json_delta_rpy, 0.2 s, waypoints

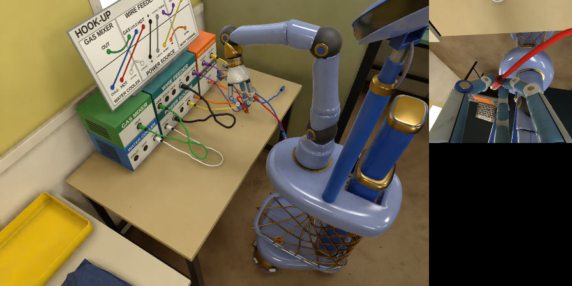R 345 77 1120, -41 30 -86, -59 -81 0, 9, tips 0 -18 149, 6 8 146, -4 9 146. Base. Camera -29 849 1911, 36 -53 -76, -85 -52 -4

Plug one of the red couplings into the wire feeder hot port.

{"arm": {"position": {"x": 2.4, "y": 43.1, "z": 18.8}, "rotation": {"roll": 0.4, "pitch": 0.3, "yaw": 3.0}, "grip": 0.29, "thumb": {"thumb_x": 0.0, "thumb_y": 37.1, "thumb_z": -24.0}, "index": {"index_x": -33.0, "index_y": -29.0, "index_z": -38.0}, "middle": {"middle_x": 32.6, "middle_y": -24.8, "middle_z": -35.8}}, "base": {"forward": 0.0, "left": -0.2, "turn_left": 0.0}}
